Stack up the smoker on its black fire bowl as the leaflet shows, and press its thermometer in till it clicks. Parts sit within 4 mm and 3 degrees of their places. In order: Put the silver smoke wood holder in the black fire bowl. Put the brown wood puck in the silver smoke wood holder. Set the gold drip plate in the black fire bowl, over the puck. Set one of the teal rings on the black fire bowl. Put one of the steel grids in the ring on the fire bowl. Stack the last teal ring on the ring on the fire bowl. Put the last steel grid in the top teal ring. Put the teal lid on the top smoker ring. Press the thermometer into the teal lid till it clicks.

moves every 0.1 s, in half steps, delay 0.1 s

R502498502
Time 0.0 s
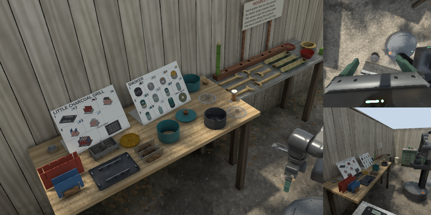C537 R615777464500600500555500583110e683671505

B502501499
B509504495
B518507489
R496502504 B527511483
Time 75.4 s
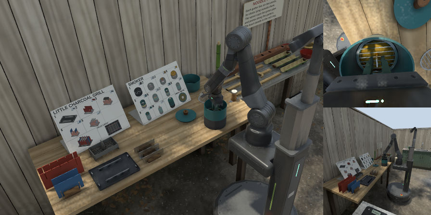C537 R559815638500600500469500595021e580674602

hold
hold
R500486500
R500470500
R502444500
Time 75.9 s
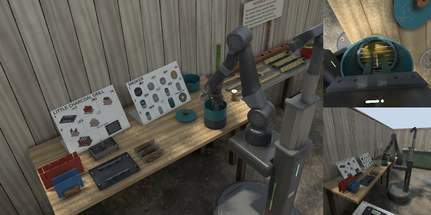C537 R559813638500600500469500595021e581673601

R502422502500500500507
R495412514500502500500
R488420533500504500500
R476450562500506500500
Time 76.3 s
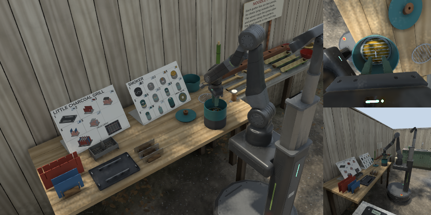C537 R559797640500600500470500595028e593669592

R466482588500508500500
R459504599500508500500
R459510601500508500500
R461514599500508500500
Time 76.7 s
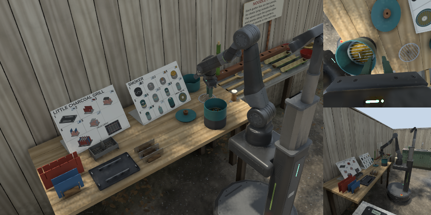C537 R551794658500600500475500597028e589671599

R463518598500508500500
R463520598502508500500
R465520598502508500500
R467522596502508500500
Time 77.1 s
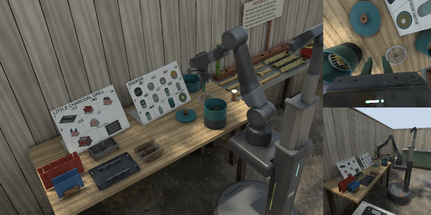C537 R543798679500600500481500598028e578679615

R469524598502508500500
R471524598500508500500
R473526598500508500500
R475528596502508502500
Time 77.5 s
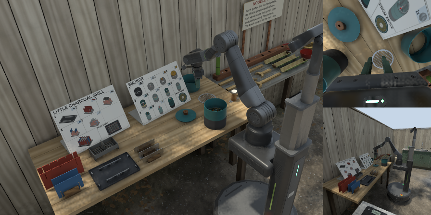C537 R536803700501600499487501599028e570690630

R477530597502508502500
R480528591502508500500
R482528583502508500500
R488520559
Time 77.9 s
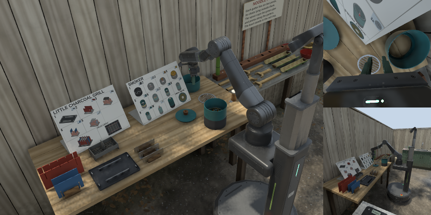C537 R531810720500600500493500600028e564705645

R493512536500504500500
R499504516
hold
hold
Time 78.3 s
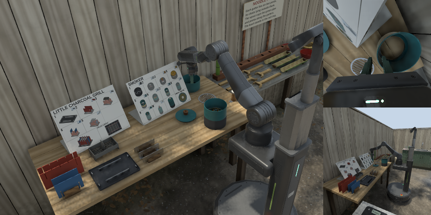C537 R529812728500600499495501600028e562713651

hold
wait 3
R500506498
R500518498
R502536500
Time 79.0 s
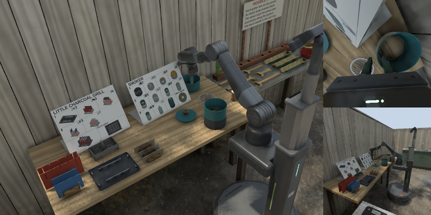C537 R529813728500600500495500600028e562713651

R502546500
R502540500
R500528498
R500512498
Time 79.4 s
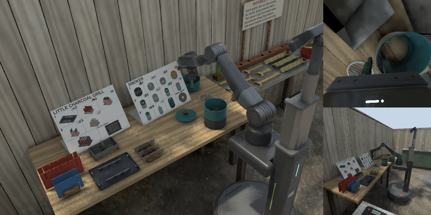C537 R529822728500600500495501600028e561717653

hold
hold
R502498498502500500472
hold
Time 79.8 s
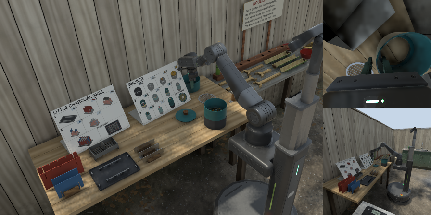C537 R529823728500600500495500600028e560718654

hold
R500498500
hold
hold
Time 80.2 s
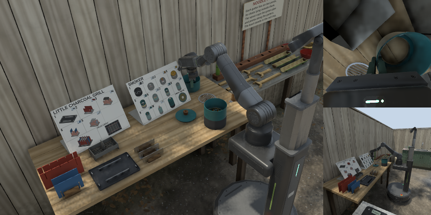C537 R529823728500600500495500600004e560718653

hold
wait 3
R500484498
R500466498
R500432500
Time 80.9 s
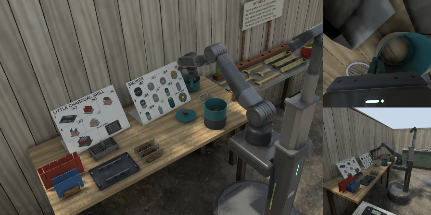C537 R529822728500600499495501600004e560718653

R502404500
R502386496
R503384490
R506386478
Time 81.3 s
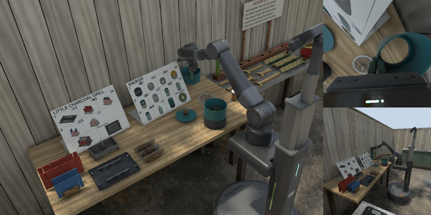C537 R530802727500600499495501600004e563710649

R511392465
R516404443
R521422423
R527444408
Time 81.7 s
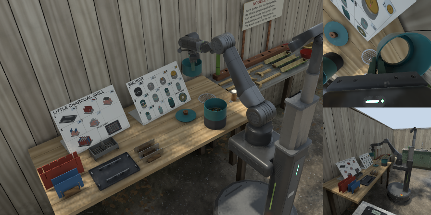C537 R532782718500600500495500600004e569697640

R529464398
R530482392
R530492392
R532500392
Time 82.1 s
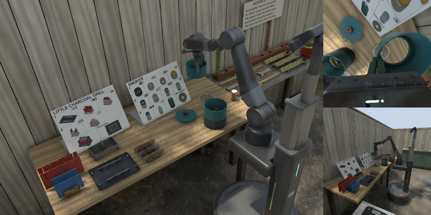C537 R538776697500600500495500600004e577683623

R532502390
R532502390
R530500392
R532500392
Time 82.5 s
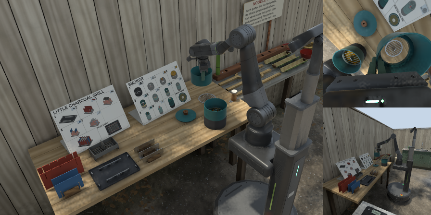C537 R545777673500600500495500600004e586673606

R532502390
R532502390
R530502392
R532502392
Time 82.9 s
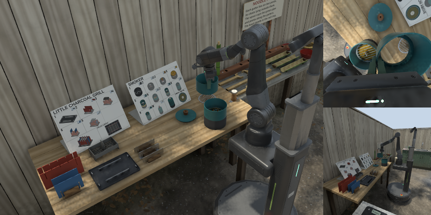C537 R552778650500600500495500600004e597668591

R532502392
R529502398
R527500408
R519500431
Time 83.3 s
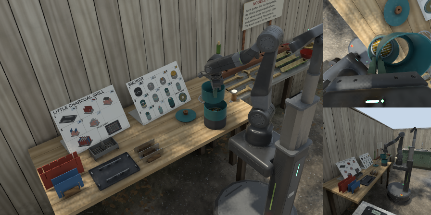C537 R558779628500600500495500600004e611666578

R511498459
R503498482
hold
hold
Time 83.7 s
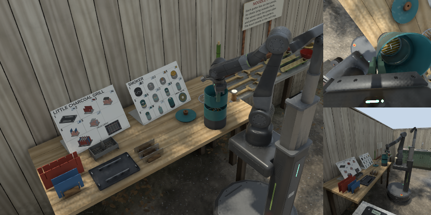C537 R560780620500600500495500600004e619666574

R500496502
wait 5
R500496502
hold
R500498502504500500500
hold
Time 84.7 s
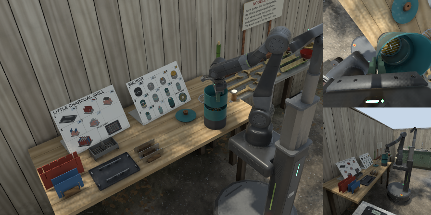C537 R560779620500600500495500600004e619666574

R502496500
R502498500
R502506502
R500516502
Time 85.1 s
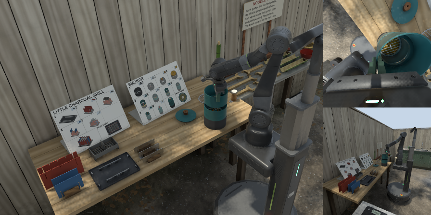C537 R560780620500600500495500600004e619666574

R500524502
R500528502
R502524502
R500516500
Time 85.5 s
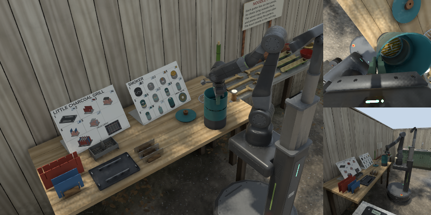C537 R560786620500600500495500600004e615666576

R502508500
hold
hold
hold
R500500500500500500516
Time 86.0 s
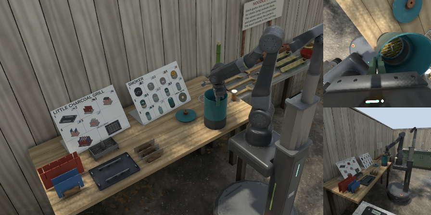C537 R560788620500600500495500600004e613666577

hold
hold
hold
hold
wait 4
